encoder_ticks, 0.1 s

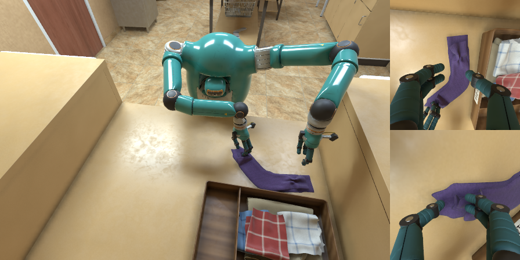R joints 99 10 -74 85 71 -80 50, 407 184 29, 17 17 -97, 68 69 24, 38, tips 0 -28 146, 12 26 147, -12 27 147. L joints 129 90 -118 98 -75 74 27, 491 418 162, 13 7 -99, 99 -1 13, 39, tips 0 29 146, 12 -28 147, -12 -28 147. Torso joints 458. Base. Camera 1010 120 878, -62 -17 -77, -22 98 -5
3169,2162,1206,3013,2858,1133,2613,38,0,-28,146,12,26,147,-12,27,147,3519,3077,711,3163,1192,2888,2351,39,0,29,146,12,-28,147,-12,-28,147,458,0,0,2048

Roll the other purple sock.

3168,2163,1205,3014,2856,1134,2614,38,0,-28,146,12,27,146,-12,26,147,3519,3077,711,3163,1192,2888,2351,40,0,28,146,12,-28,147,-12,-27,147,458,0,0,2048
